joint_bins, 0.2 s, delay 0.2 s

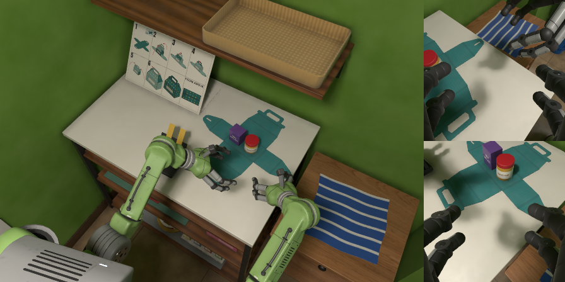R joints 8 -6 79 42 67 -97 73, 664 -123 171, 55 54 -64, 70 -72 0, 75, tips 19 -45 147, 18 46 146, -18 46 146, -18 -45 146. L joints -5 -10 78 58 67 -104 84, 614 11 217, 48 -61 -63, -80 -60 -4, 96, tips 18 55 146, 18 -57 147, -18 -57 147, -18 57 147. Torso joints 616. Base. Camera 78 -238 1232, 50 28 -82, 48 -87 -1

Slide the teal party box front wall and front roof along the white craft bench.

95 129 118 127 60 169 178 117 128 129 128 128 125 128 128 125 128 128 132 128 149 108 110 150 159 130 54 138 128 128 128 128 134 128 128 134 128 128 122 128 128 128 128 128
